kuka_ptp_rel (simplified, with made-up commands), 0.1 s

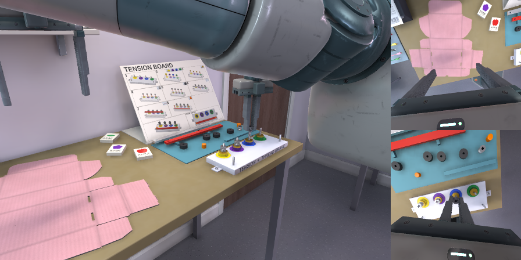R joints 85 34 -92 129 -96 89 -70, 451 -116 80, 0 0 -100, -27 -96 0, 18. L joints 137 74 -123 113 106 -98 36, 471 474 271, 0 0 -100, 0 -100 0, 128. Torso joints 671. Base. Camera -106 539 380, 75 -56 -35, -60 -80 0

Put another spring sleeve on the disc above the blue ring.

R: PTP_REL {A1 -0.28, A2 -0.03, A3 -0.18, A4 -0.06, A5 -0.34, A6 -0.10, A7 -0.01}
R: GRIP(16.8)
